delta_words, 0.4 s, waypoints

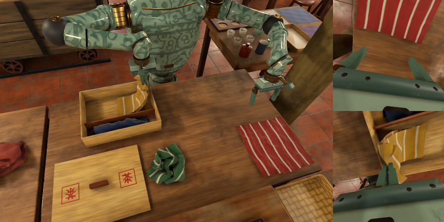R -90 664 673, 0 100 0, -96 0 -27, 4. L 477 701 602, 5 98 -17, -96 0 -27, 110. Base. Camera 813, 2 80 60, 100 -3 0

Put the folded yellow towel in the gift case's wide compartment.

R right 8 down 30 away 2 tipaway 0 close 3 L down 1 away 1 B500500500
